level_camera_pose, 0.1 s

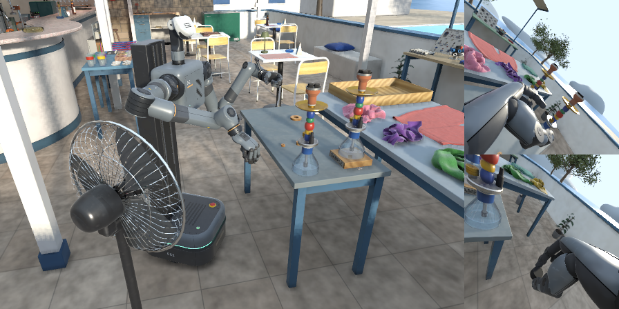R 71 658 1240, 4 100 8, 81 1 -59, 9, tips 17 28 124, 25 62 125, 6 45 65, -13 42 58. L 216 455 1754, -14 17 -98, -99 0 14, 28, tips 16 -16 124, 26 -77 125, 6 -43 75, -13 -40 67. Base. Camera 1492, -1 45 89, 100 1 0
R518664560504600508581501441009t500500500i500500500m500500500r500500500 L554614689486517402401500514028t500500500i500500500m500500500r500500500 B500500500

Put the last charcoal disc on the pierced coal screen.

R518664560504600508581501441000t502508499i499492498
